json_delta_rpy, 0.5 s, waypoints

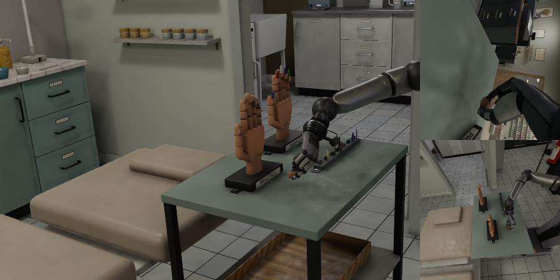R 472 -13 902, 52 41 -75, -62 78 -1, 8, tips 13 25 104, 13 54 105, 5 37 58, -8 34 52. Base. Camera -180 1204 1468, 57 -76 -31, -81 -58 -8

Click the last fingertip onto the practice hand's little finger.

{"arm": {"position": {"x": -34.2, "y": -31.9, "z": 22.7}, "rotation": {"roll": -20.8, "pitch": 24.8, "yaw": 38.6}, "grip": 0.00, "thumb": {"thumb_x": 1.0, "thumb_y": 14.8, "thumb_z": -4.7}, "index": {"index_x": 2.4, "index_y": -14.8, "index_z": -4.9}, "middle": {"middle_x": 0.1, "middle_y": 0.0, "middle_z": -4.4}, "ring": {"ring_x": 0.0, "ring_y": 0.0, "ring_z": -3.3}}, "base": {"forward": -0.1, "left": 0.0, "turn_left": 0.0}}
